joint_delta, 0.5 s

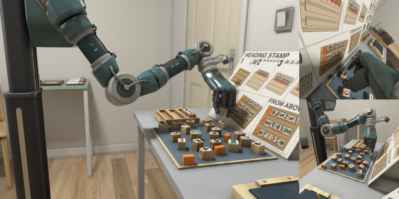R joints 31 10 -16 88 -21 -108 75, 586 -229 64, 1 1 -100, 31 -95 -1, 17, tips 15 24 124, 15 69 126, 6 44 74, -10 40 66, -21 39 59. Torso joints 727. Base. Camera 196 -936 263, 19 96 -20, 98 -19 0

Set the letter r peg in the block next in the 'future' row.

R502499502487494504510499t500499500i500500500m500500500r500500500l500500500 B500500500
